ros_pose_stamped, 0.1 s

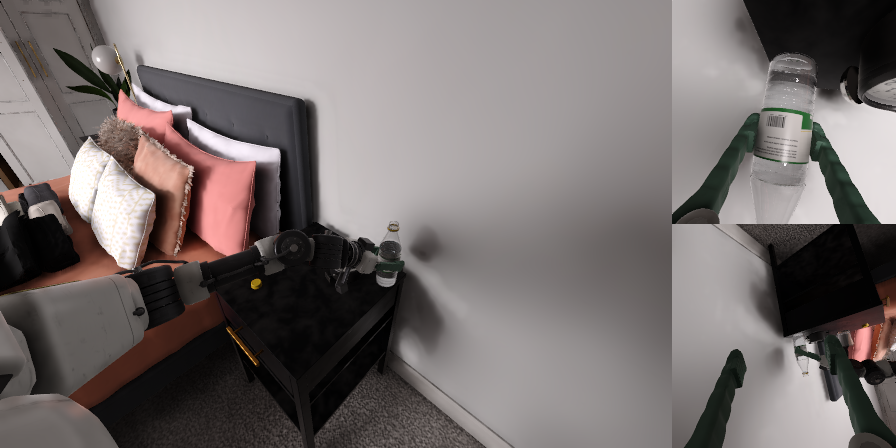R 499 -185 145, 54 64 -55, -75 66 3, 100. L 831 257 87, 79 -32 -52, 37 93 0, 57. Camera 255 50 626, 67 46 -58, 57 -82 0
right_pose: {position: {x: 0.4994, y: -0.1852, z: 0.1447}, orientation: {x: -0.354, y: 0.804, z: 0.210, w: 0.428}}
right_gripper: {position: 0.1000}
left_pose: {position: {x: 0.8311, y: 0.2574, z: 0.0870}, orientation: {x: 0.165, y: 0.855, z: -0.094, w: 0.483}}
left_gripper: {position: 0.0572}

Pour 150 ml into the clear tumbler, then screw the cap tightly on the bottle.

right_pose: {position: {x: 0.4990, y: -0.1724, z: 0.1436}, orientation: {x: -0.359, y: 0.799, z: 0.218, w: 0.429}}
left_pose: {position: {x: 0.8297, y: 0.2577, z: 0.0950}, orientation: {x: 0.165, y: 0.855, z: -0.093, w: 0.483}}
left_gripper: {position: 0.0560}
